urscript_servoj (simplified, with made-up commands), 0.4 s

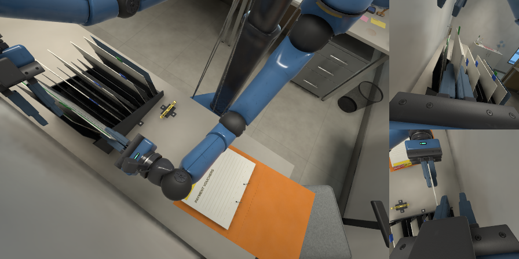R joints -4 89 33 36 -110 -78, 748 -45 407, 7 56 -83, 99 9 14, 22. L joints 2 44 76 84 -85 130, 689 20 305, 17 -98 -5, -97 -17 17, 6. Torso joints 607. Base. Camera 681 260 760, -34 -19 -92, -69 71 11
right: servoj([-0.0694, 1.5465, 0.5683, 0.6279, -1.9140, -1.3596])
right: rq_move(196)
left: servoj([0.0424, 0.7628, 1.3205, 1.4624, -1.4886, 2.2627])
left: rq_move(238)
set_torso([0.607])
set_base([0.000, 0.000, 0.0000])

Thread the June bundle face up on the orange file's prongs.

right: servoj([-0.1117, 1.5418, 0.5611, 0.6037, -1.8897, -1.3377])
left: servoj([0.2222, 0.7460, 1.3492, 1.5577, -1.6437, 2.2649])
left: rq_move(254)
set_base([0.000, 0.000, -0.0002])
